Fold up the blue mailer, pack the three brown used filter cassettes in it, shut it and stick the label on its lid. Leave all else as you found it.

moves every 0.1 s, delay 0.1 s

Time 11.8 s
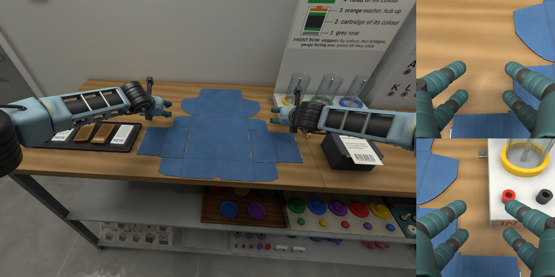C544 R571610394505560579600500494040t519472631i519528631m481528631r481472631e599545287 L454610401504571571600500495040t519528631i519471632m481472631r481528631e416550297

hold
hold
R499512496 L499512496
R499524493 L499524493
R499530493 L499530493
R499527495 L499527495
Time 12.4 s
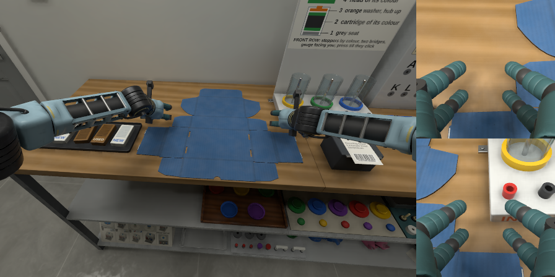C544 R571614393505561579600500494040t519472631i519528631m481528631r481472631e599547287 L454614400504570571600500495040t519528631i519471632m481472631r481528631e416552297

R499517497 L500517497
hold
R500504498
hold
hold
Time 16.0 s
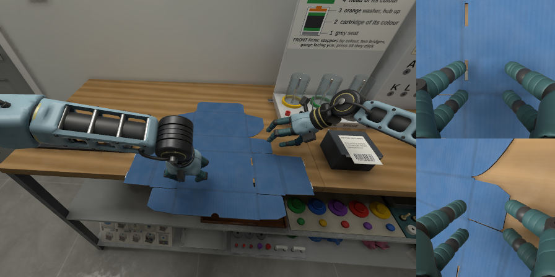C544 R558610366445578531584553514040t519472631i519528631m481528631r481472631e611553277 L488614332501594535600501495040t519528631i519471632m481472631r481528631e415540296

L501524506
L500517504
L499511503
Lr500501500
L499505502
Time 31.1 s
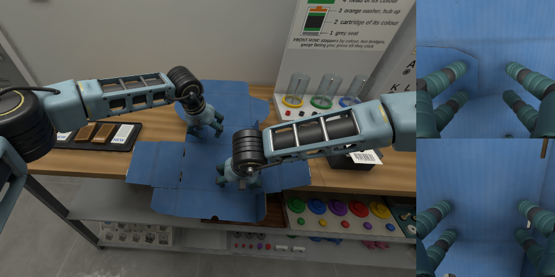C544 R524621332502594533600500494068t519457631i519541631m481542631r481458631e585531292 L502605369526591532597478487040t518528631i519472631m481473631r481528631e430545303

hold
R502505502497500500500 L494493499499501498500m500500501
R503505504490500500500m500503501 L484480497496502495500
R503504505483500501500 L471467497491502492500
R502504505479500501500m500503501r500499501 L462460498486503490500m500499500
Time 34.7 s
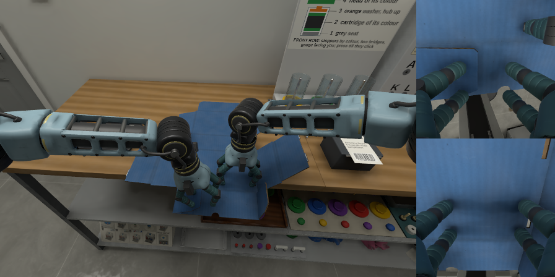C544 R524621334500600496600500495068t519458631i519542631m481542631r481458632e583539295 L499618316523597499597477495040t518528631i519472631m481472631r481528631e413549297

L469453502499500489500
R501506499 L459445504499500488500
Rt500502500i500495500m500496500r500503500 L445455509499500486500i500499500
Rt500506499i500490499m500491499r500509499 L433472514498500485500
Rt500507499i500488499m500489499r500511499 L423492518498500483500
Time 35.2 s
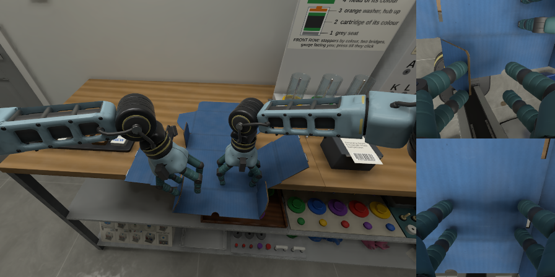C544 R524621334500600496600500495068t518458631i519542631m481542631r481458632e583539294 L487602317536593499593464495039t518528631i519473631m481472631r481528631e398547286

Ri500491500m500494500r500507500 L418507521498500483500
Rt500504500i500494500m500499500r500501500 L417519522499500485500
Rt500502500i500497500m500504500r500497500 L419528521499500488500
Rt500501501i500498501m500505500r500495500 L425538519500500492500e488507475
Rt500500501m500505500r500495500 L434545516
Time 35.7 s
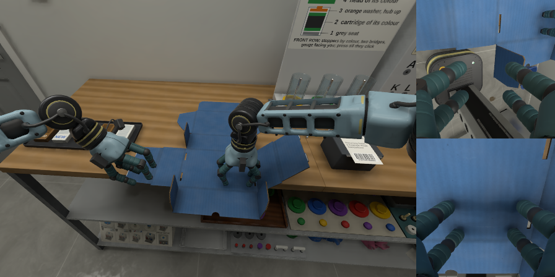C544 R524621334500600496600500495064t518460630i519540630m481534631r481466631e583539294 L456604324556583497583444496040t518528631i519472631m481472631r481528631e383553264

Ri500499501r500496500 L459548510
Rm500503500r500497500 L487546504
Rt500499500 L514531500
Ri500500501 L532514498
Rr500499500 L540494497
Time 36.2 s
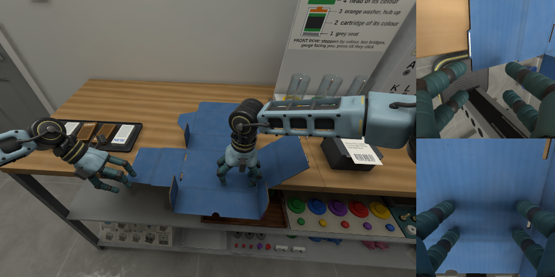C544 R524621334500600496600500495064t518460631i519540631m481539631r481461631e583540294 L442621328559581496581441496040t518528631i519472631m481472631r481528631e382556262

Ri500501500m500501500r500499500 L542479496500500501500
L538462497500500503500
Rr500499500 L535450497500500505500
Re499504501 L536444497501500508500e509482517
L542445496501500510500e515478525
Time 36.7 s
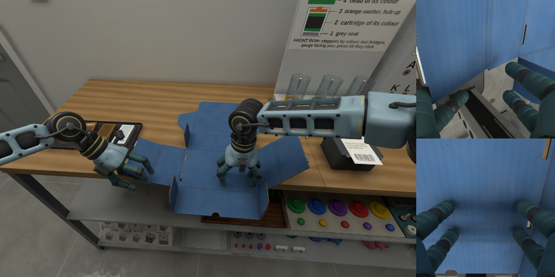C544 R524621334500600496600500495065t518460630i519540630m481540631r481460631e583540294 L457611327556583497583444496041t518528631i519470631m481472631r481528631e385554267

Rm500501500 L551453496501500513500
L558462495501500514500i500504499
L563474495501500515500
L564484495501500515500i500504499
L560494495501500515500i500504499
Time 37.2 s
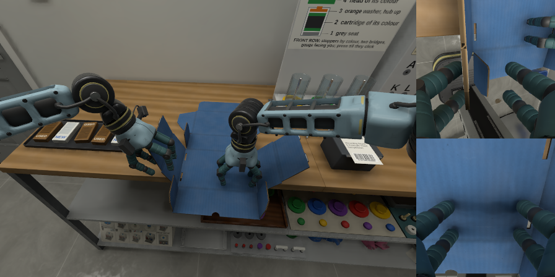C544 R524621334500600496600500495065t518460630i519540630m481541631r481460631e583540294 L475595326541591497591458495042t518528631i519470631m481472631r481528631e393546280

L553500495502500514500
L537503496i500504500
Li500504500
hold
L502500500500500500500
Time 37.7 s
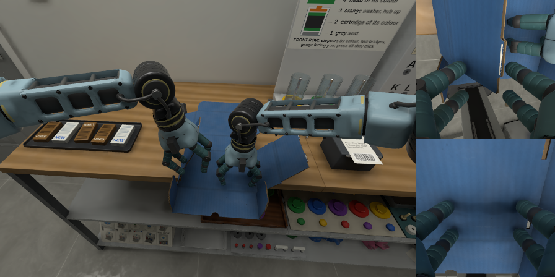C544 R524621334500600496600500495065t518459630i519540630m481541631r481460631e582539294 L493594325526597499597474495040t518528631i519472631m481472631r481528631e410540293

hold
hold
Li500501500
L492498495500501499500
L478494487500501498500
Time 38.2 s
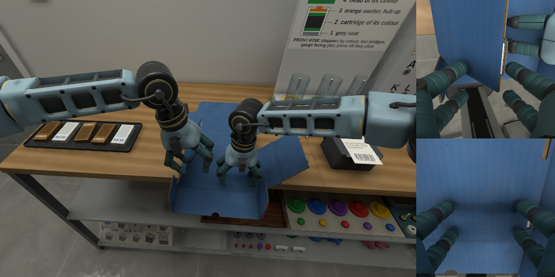C544 R524621334500600496600500495065t518459630i519540630m481541631r481460631e583540294 L494594325526597499597474495039t518528631i519473631m481472631r481528631e410540294

L471494473502501499500e468497477
L473498457505500504500
R501500499501501500500 L488511445510499512500i500500499
R501489501504501499500 L507528440517498519500i500499500
R497482512510501499500 L518547445521497521500i500498500
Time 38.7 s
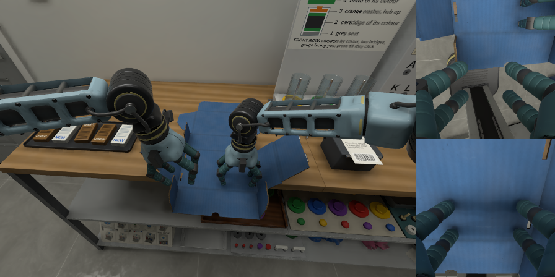C544 R524621334500600497600500494065t518460631i519541630m481541631r481460631e583539294 L486595312520598506598480493038t518528631i519474631m481472631r481528631e403538288

R491480530518501499500t500499500i500501500m500501500r500498500 L520564456523498516500
R486485545523501498500e479488503 L516576467522499509500
R482489554526500498500 L511583477521500503500
R483496549523500498500 L507581487522500499500
R487505536518500499500 L505572497525500498500e551546517
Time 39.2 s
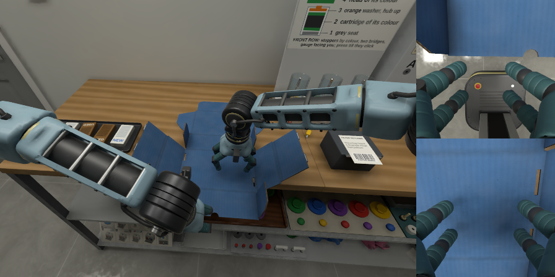C544 R520616346502598518600500493067t518458631i519542631m481541631r481458631e578535294 L491619298501595532600501494040t518528631i519472631m481472631r481528631e421541299

R493514520511500499500 L505551509524500497500
R497519509 L505526522517500497500
R499517503 L504498525510499498500
L501474518504498499500
R500507499 L501458510500496500500
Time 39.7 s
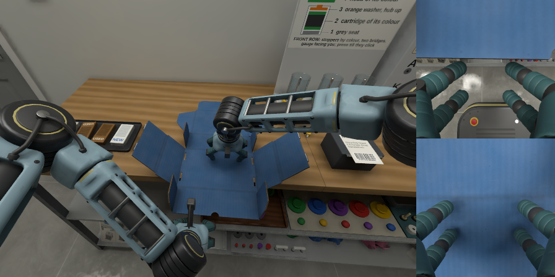C544 R516619356502594534600500493067t518458631i519542631m481542631r481458631e572537296 L493635304503582557600500495040t518528631i519472631m481472631r481528631e433550303

L502450508497495500500
L503449515493493501500
Rm500500501 L503451524489492501500t501500500
L504456532486493500500
L505465537484495499500
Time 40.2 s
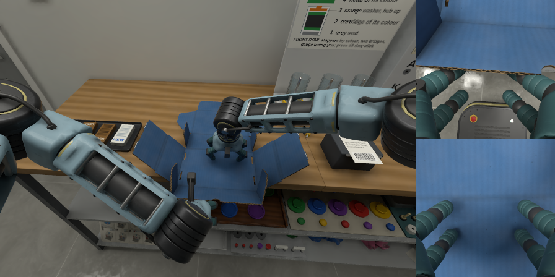C544 R516619356502594534600500493067t518458631i519542631m481542630r481459630e572538296 L494619308499585552600501501040t518528631i519472631m481472631r481528631e428541302

Rr500498501 L504475533486497498500e486490494
Rm500500501 L503485523e492492496
Le496496498
Rm500500501r500498501
hold
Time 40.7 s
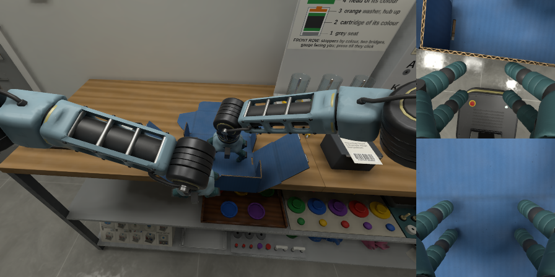C544 R516619356503594534600500493067t518458631i519542631m481542631r481459631e572538296 L495610318498593538600501505039t518528631i519472631m481472631r481528631e423537299

hold
L499494487503499500500t501497500i500504500m500504500r500496500
Rr500497501 L497485476506499500500t500494499i500509499m500509499r500490498
L493468483504500500500t500485495i500522493m500522493r500477492
L489455504499501500500t500477491i500533485m500532486r500467485
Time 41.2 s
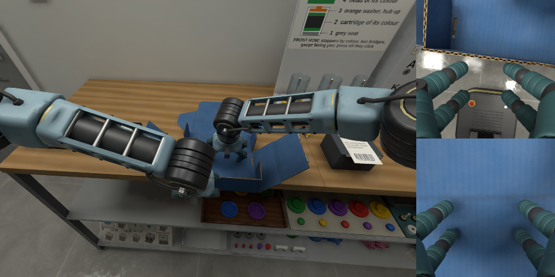C544 R516619356503594533600500493067t518458631i519542631m481542631r481459631e572538296 L495608316498592540600500506033t519525631i519475631m481475630r481525631e423536299

Rr500497501 L485458534494503501500t500504502i500495502m500495502r500506502
Rm500501501 L482470557491505501500r500516506
L481481571490506500500t500513505
L480487577490507500500
L481492579491506500500e505508505
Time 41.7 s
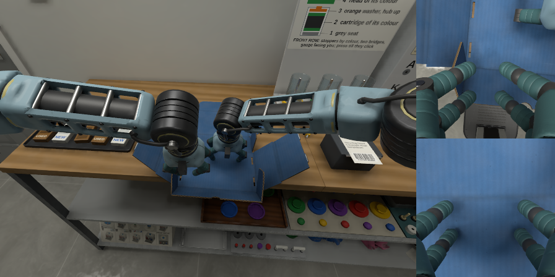C544 R516619356502594534600500493067t518458631i519542631m481542631r481459631e572538296 L489595328499594534600501501027t518523631i519480631m481479630r481521630e416533295

L483497580492506500500i500498500e517508510
Rm500501500 L488506579493504500500
R501508499502500500500r500496500 L493515575495502500500
R501509498510500499500 L497525560497501500500
R501510496518500498500r500495500 L499532541
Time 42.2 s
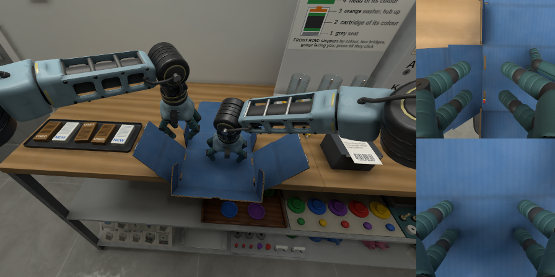C544 R516619356502594534600500493067t518458631i519542631m481542631r481459631e572538296 L483594358501598522600500494031t518524631i519476631m481477631r481523631e422538299

R501510496517500498500 L500526523
L500517511
hold
L501504502
Rr500495501
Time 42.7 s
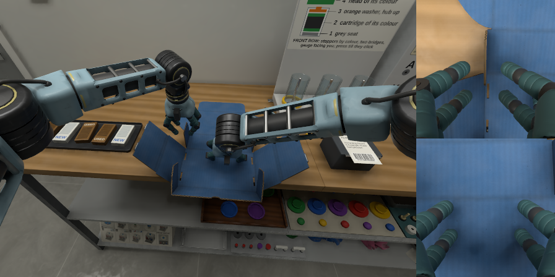C544 R516619356503587549600500493067t518458631i519542631m481542631r481459631e572534296 L482603369501598521600500494031t518524631i519476631m481477631r481523631e430543303

hold
Rm500501501
hold
L500501501
hold
Rr500494501
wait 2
L500510501t500494500i500505500m500505500r500495500
Rm500501501 L500518502
Rm500501502 L501523502t500494500i500505500m500505500r500495500
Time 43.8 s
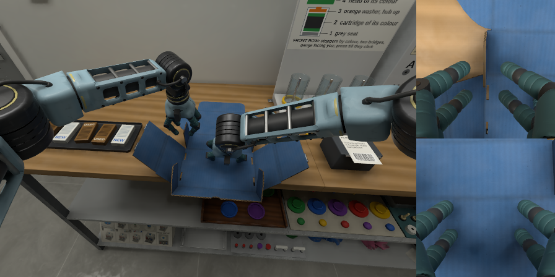C544 R516619356503587549600500493067t518458631i519542631m481542631r481458631e572534296 L482604370501598521600500494026t518521631i519478631m481478631r481521631e430544303

L501521501t500494500i500505500m500505500r500495500
L501514501t500494500i500505500m500505500r500495500
Lt500494500i500505500m500505500r500495500
Rr500493501 Lt500494500i500505500m500505500r500495500
Lt500494500i500505500m500505500r500495500
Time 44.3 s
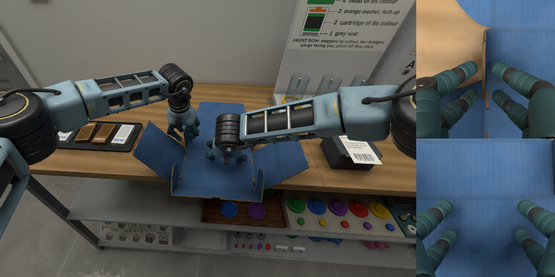C544 R516619356504587549600500493067t518458631i519542631m481542632r481459631e572534296 L482610370501598521600500494012t518512631i519484631m481485631r481515631e430547303

Rm500502501 Lt500494500i500505500m500505500r500495500
Li500505500m500505500r500495500
Li500505500m500505500r500495500
Rr500493500 Lt500499499i500500499m500505500r500495500
Rm500502500 Lt500493497i500508496m500507497r500494497
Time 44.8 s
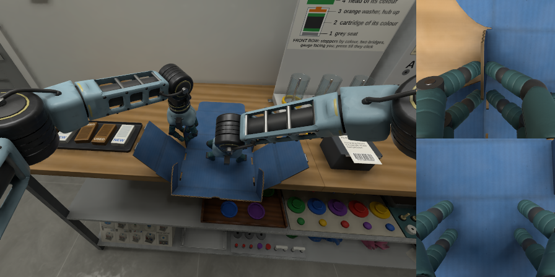C544 R516619356504587549600500493067t518458631i519542631m481542632r481458632e572534296 L482610370501598521600500494000t518506632i519490632m481492631r481508631e430547303

Lt500484491i500522488m500520488r500481488
Lt500477486i500533479m500531478r500470479
Lt500476485i500535476m500532476r500469477
hold
Rr500492500
L500498495
L499495486
Rm500503501 L499493477
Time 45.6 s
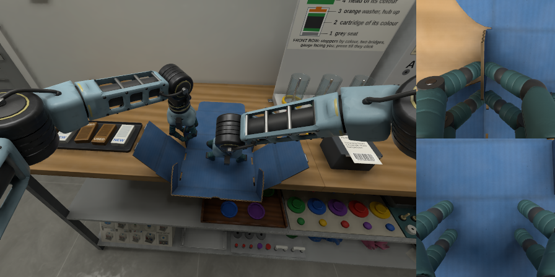C544 R516619356503587549600500493067t518458631i519542631m481542631r481458631e572534296 L482610370501598521600500494000t518504631i519491631m481495630r481504630e430547303

L498495470
L498499467
R501511501501500500500 L497505465
L497511466
L497516469
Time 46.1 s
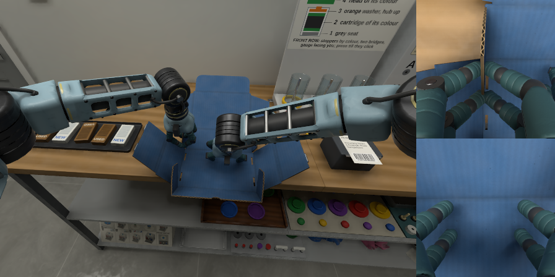C544 R516619355503587549600500493067t518458631i519542631m481542631r481458631e572534295 L482609359501597522600500494000t519504630i519491631m481495630r481504630e422544300

L497521473
L498524478
L498522485
hold
hold
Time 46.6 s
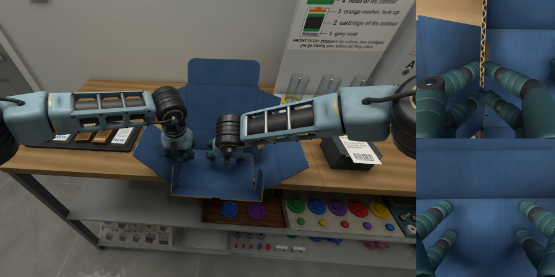C544 R516619356503587549600500493067t518458631i519542631m481542631r481458631e572534296 L481614350501597523600500493000t519503630i519491631m481495630r481504630e417546299

L499507499
hold
Rm500504501
hold
Rr500491500 Lt500479488m500503497r500499498
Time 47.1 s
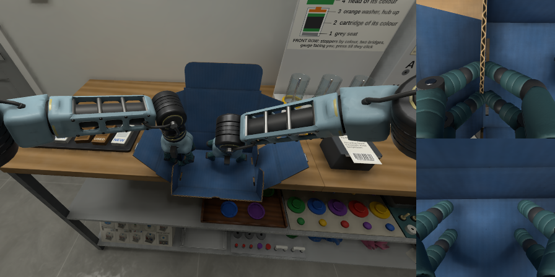C544 R516619356503587549600500493067t518458631i519542631m481542631r481458631e572534296 L481616348501597522600500493000t519503630i519491631m481495630r481504630e416546299

Lm500493500r500508501
hold
Lm500492501r500509501
Lm500491501r500509501
Lm500491501r500508501
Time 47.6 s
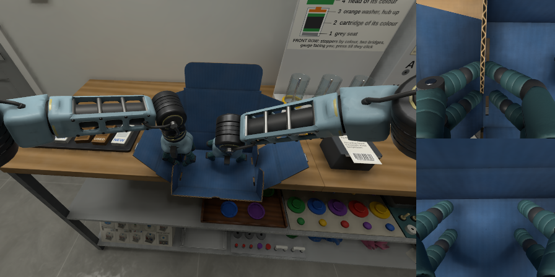C544 R516619356503587549600500493067t518458631i519542631m481542631r481458631e572534296 L481616348501597522600500493000t519504630i519491631m481487630r481513631e416546299

Lm500491501
Rr500491501
hold
hold
R500495495t500504500i500496500m500499501r500497500 L500506501
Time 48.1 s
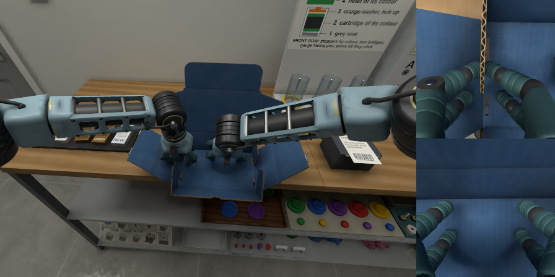C544 R516619356503587549600500493067t518458631i519542631m481542631r481458631e572534296 L481616348501597522600500493000t519504630i519491631m481479631r481520631e416546299

R499477487499500500500t500506501i500494501m500496501r500502500e505481493 L500506500
R496459471496500500500m500496500 L500506500e503498501
R493445455493500501500t500503500
R488449439493502502500m500497500r500504500 L499504498
R484461430495505504500i500499500m500498500r500504500
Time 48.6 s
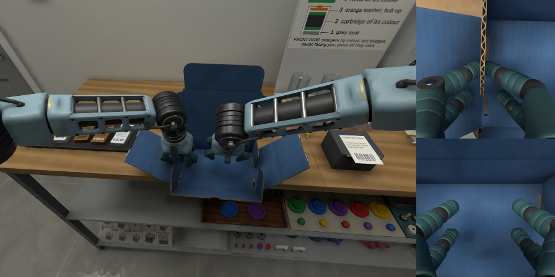C544 R515606346502589546600501493056t518464631i519536631m481538631r481460632e575526292 L481616347501598522600500494000t519504630i519491631m481478631r481520631e417545297

R478478424498509506500r500504500
R474493421501512508500e486478492
R471502419503514509500
R469510421504515509500
R465523431504513508500
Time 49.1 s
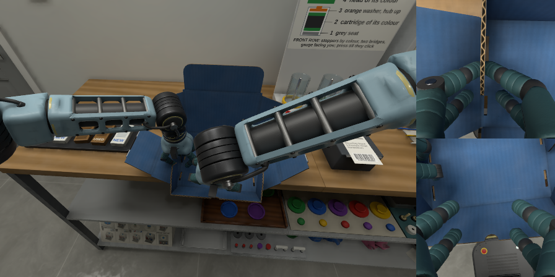C544 R506600316500589546597510480055t518465631i519536631m481536632r481463632e574516286 L481617347501598522600500494000t519504630i519491631m481478631r481520631e417545298

R463537446503510507500
R462548469
R465549490500503503500e448530510
R475532510
R486510524
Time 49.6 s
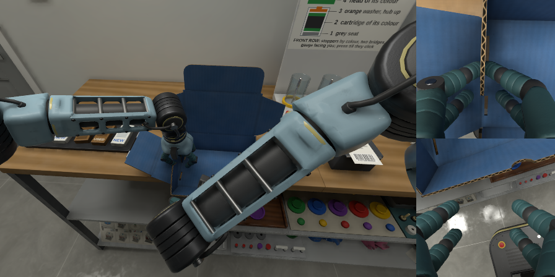C544 R491617301499587549593518469055t518465631i519536631m481536632r481464632e550522290 L482617347501598522600500494000t519504630i519491631m481478631r481520631e417545298

R495492532
R499485535
R502484536
R502486534
R502491524
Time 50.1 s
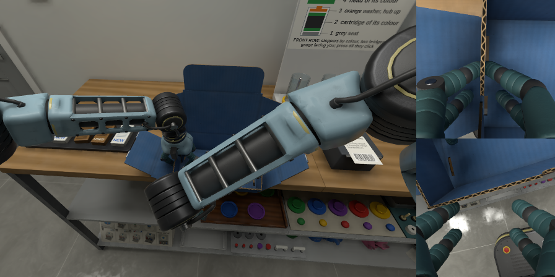C544 R490612314499588548593518469054t518465631i519536631m481536632r481464632e554522291 L481617348501598522600500494000t519504630i519491631m481478631r481520631e417545298

R501495514
Rt501498501
R501499502
hold
Rt501497500
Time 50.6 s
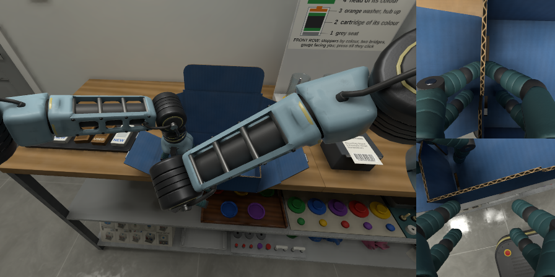C544 R490611318499588548594518470054t518466631i519536631m481536632r481464632e555523291 L481617348501598522600500493000t519504630i519491631m481478631r481520631e417545298

Lm500508500r500492500
Lm500510499
Rt501497500 Lr500492500
Lr500492499
hold
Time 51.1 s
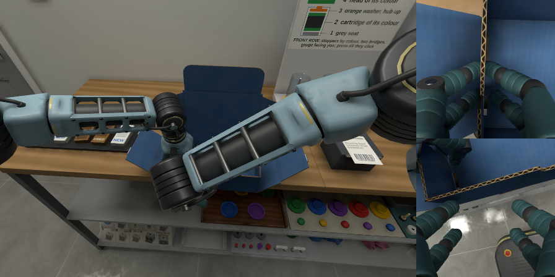C544 R490611318498587548594518470055t519464631i519536631m481536632r481464632e555522291 L481617348501598522600500493000t519504630i519491631m481486631r481512631e417545298

hold
hold
hold
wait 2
Lm500513494
hold
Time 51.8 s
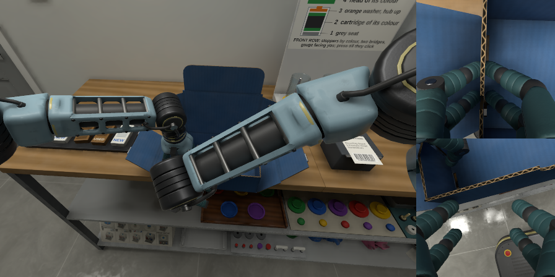C544 R490611318498587549594518470055t519464631i519536631m481536632r481464632e555522291 L481617348501598522600500493000t519504630i519491631m481488630r481507630e417545298

Lm500513494
Lm500513493r500497498
Lm500513493r500494497
Rt500498500 Lr500490496
Rt500498499 Lm500511494r500488495
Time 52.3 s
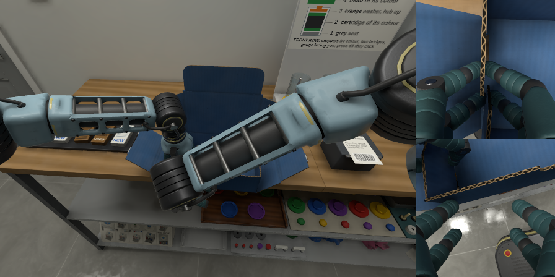C544 R490611318498587549594518470055t519464631i519536631m481536632r481464632e555522291 L481617348501598522600500493000t519504630i519491631m481495628r481510631e417545298

hold
hold
Rt500499500
hold
Rt500499501
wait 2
Lt499493497i500512495m500505499r500488495
R502499497 Lt499485491i500525486m500518491r500475486
R512497485500501501500 Lt499477485i500534476m500528481r500466476
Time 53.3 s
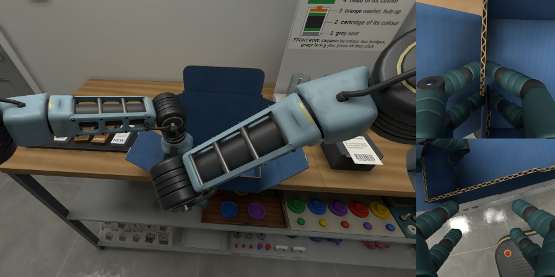C544 R490611318499587549593518470055t518464631i519536631m481536632r481464632e555522291 L481617347501598522600500493000t519504631i519491631m481494628r481509631e417545298

R525493473499500503500 Lt500477485i500535475m500529479r500468477
R548491471496495507500t501500500e560483490 L502504499r500469478
R568489477492488512500t500501500e598488480 L504506499
R583489484490482516500e627497462 L505508499
R589490487488479518500e638511439 L505510499
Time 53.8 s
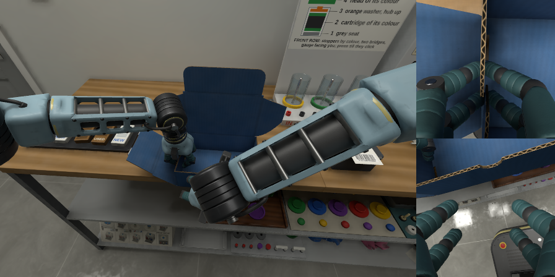C544 R505608310488589544594525475056t519464631i519536631m481536632r481464632e571518289 L482617347502598522600500494000t519503630i519491631m481495628r481507630e418545298

R589490488489478519500e636537417 L504510499
R586491490490479520500e623569400
R584493494493481519500e597590392 Li500534476m500528481r500468477
R585498499497484518500e564590394
R588503505501488516500
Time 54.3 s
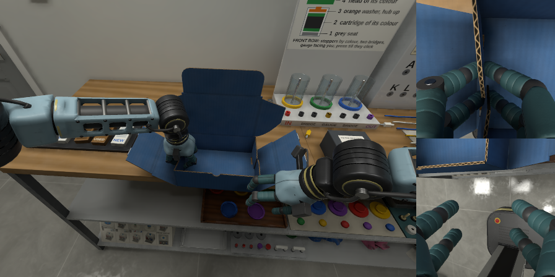C544 R539604308456586524589546496055t519464631i519536631m481536632r481464632e622534259 L483618348501597522600500494000t519503630i519491631m481494628r481507630e417546299

R589506510505492515500
R585508518507495513500
R578509527507497511500
R560509543506498508500
R540508556504499505500
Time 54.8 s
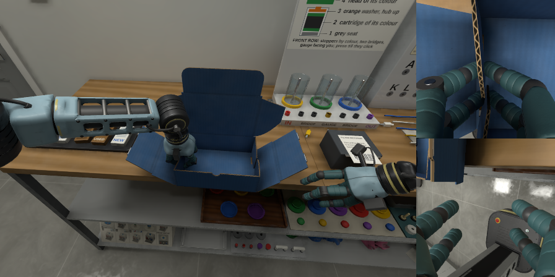C544 R572606315438574524578562508055t519464631i519536631m481536632r481464632e631554231 L483618348501597522600500494000t519503630i519491631m481494628r481507630e418546299

R521507562
R510505558
R503503541
hold
hold
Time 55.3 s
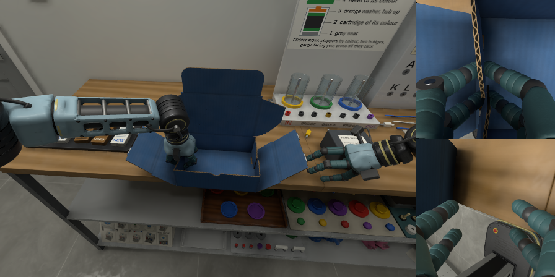C544 R579609335435572524575565510055t519464631i519536631m481536632r481464632e629549248 L483618348501597522600500494000t519503630i519491630m481494628r481507630e418545299

hold
hold
R499500501
R492499503
R477496506500499500500 L499510499
R462493510501499500500
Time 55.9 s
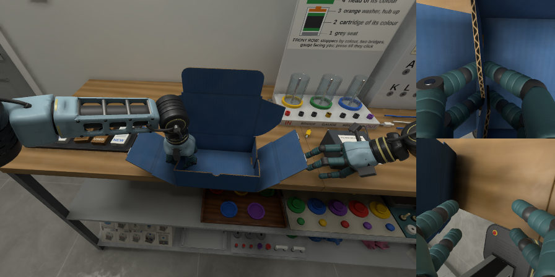C544 R578609337435572525576565510055t519464631i519536631m481536632r481464632e628549250 L483618348501597522600500494000t519503630i519491630m481494628r481507630e418546299

R452491514504499499500
R448489516506500499500 L498510500
R446484516509500499500
R445481515509500500500
R444481513509499502500
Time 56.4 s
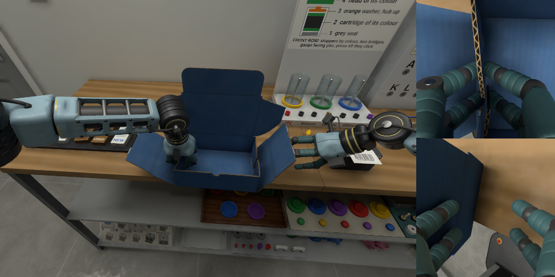C544 R557604343436570530576563516055t518464631i519536631m481536632r481464632e624546259 L483618348501597523600500494000t519503630i519491630m481494628r481507630e418546299

R445486510508500499500e485482524
R446492508507503493500e479472528
R452499504506507484500r500498500e471460531
R459505501504511476500r500491501e464454532
R469510498504514471500r500489502e458456532
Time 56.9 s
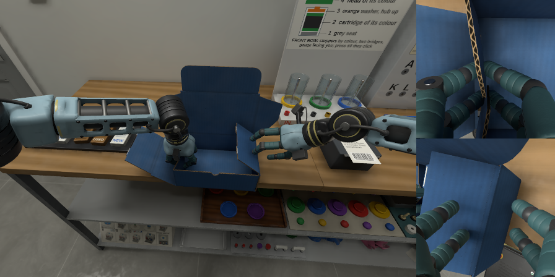C544 R539601345443573538582554519055t518464631i519536631m481536632r481472630e618539268 L482618348501597523600501494000t520503629i519491630m481494629r481507630e417546299

R479515498505517468500r500490501e457470533
R489522499508517469500r500493501e461489533
R497529500511516473500e471510531
R501527502511512480500e480519525 L499511499
R503519502508508488500
